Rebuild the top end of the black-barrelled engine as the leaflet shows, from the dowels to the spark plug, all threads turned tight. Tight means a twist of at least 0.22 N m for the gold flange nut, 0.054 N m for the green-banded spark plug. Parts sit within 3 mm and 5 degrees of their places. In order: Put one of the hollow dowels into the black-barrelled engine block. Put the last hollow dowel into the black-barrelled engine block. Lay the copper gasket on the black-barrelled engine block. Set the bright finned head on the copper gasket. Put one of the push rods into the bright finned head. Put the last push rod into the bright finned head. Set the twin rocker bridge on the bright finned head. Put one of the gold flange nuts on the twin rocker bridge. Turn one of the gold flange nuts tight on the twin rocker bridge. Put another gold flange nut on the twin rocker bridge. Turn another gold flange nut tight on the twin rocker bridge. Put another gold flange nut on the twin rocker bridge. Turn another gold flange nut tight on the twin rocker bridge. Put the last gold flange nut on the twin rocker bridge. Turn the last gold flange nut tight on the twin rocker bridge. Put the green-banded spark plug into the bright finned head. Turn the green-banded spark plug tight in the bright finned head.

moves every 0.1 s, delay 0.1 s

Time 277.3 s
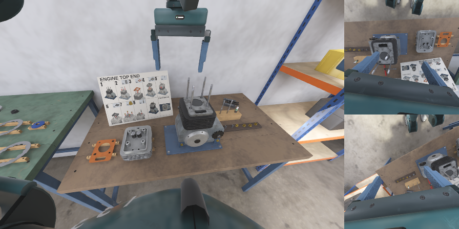C542 R589519299499600501401499515110e610486230 L503530334500600500401500514110e437489301 E508542

hold
R500497500 L500497500
R500490500e500491500 L500490500e500491500
R500482500e500482500 L500482500e500482500
R500479500e500479500 L500479500e500479500
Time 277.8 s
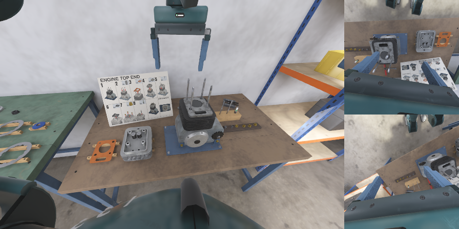C542 R589518299499600501401499515110e610487230 L503529334500600500401500514110e437490301 E508542

R500482500e501480500 L500482500e500480500
R500488500e501486500 L500488500e499485501
hold
hold
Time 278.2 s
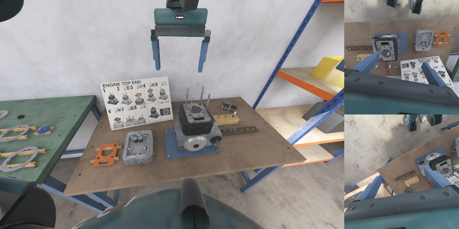C542 R589519299499600501401499515110e611486230 L503530334500600500401500514110e437490301 E508542

hold
hold
hold
B500499502
B500495506
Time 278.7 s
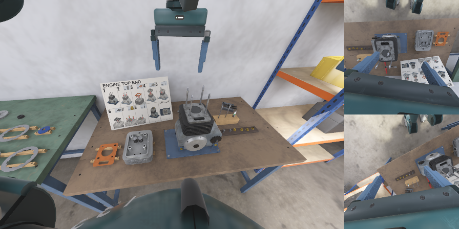C542 R589519299499600500401499515110e611486230 L503530334500600500401500514110e437489301 E508542

B501491511
B501487516
B502484521
B502481526
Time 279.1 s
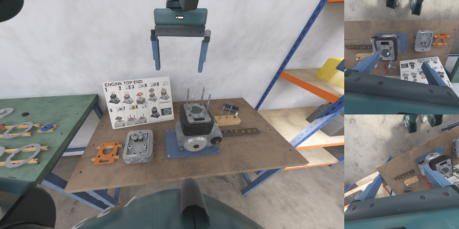C542 R589519299499600500401499515110e611486230 L503530334500600500401500514110e437489301 E508542

B502477530
B502474534
B503471538
B504469540
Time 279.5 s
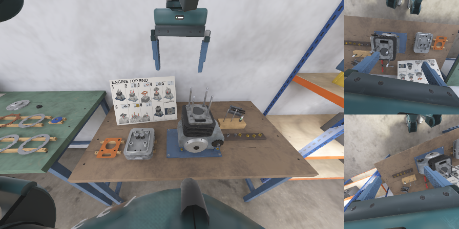C542 R589519299499600500401499515110e611486230 L503530334500600500401500514110e437489301 E508542

B504467543
B504466546
B504464548
B504463549
